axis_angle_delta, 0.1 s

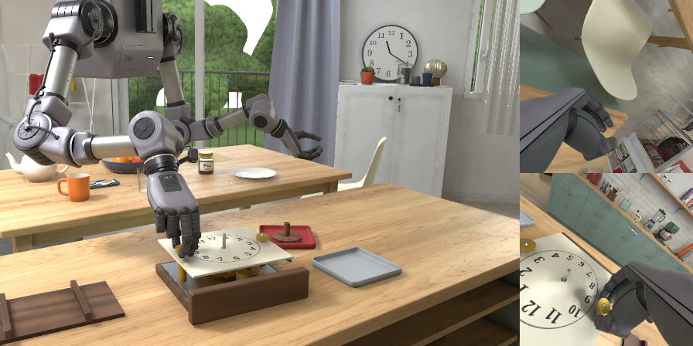R 487 -560 945, -1 0 -100, 77 -64 -1, 28, tips 14 24 124, 22 67 126, 5 67 125, -12 43 56, -28 40 51. L 557 308 998, 84 55 4, -3 -2 100, 17, tips 15 -31 124, 22 -62 125, 5 -63 125, -12 -63 121, -32 -64 109. Base. Camera 891 -1374 1301, -29 93 -23, 95 31 2

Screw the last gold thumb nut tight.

right position: 0.0 0.0 0.1; rotation: 0.01 -0.01 1.00 27.5; gripper: 2.8; thumb: 0.0 0.1 0.0; index: 0.0 0.1 0.0; middle: 0.0 0.0 0.0; ring: 0.0 -0.3 0.6; little: 0.1 -0.2 0.5
left position: 0.0 0.0 0.0; rotation: 0.31 -0.63 0.71 0.1; gripper: 1.6; thumb: 0.0 0.0 0.0; index: 0.0 0.0 0.0; middle: 0.0 -0.1 0.0; ring: 0.0 0.0 0.0; little: 0.0 0.1 -0.1
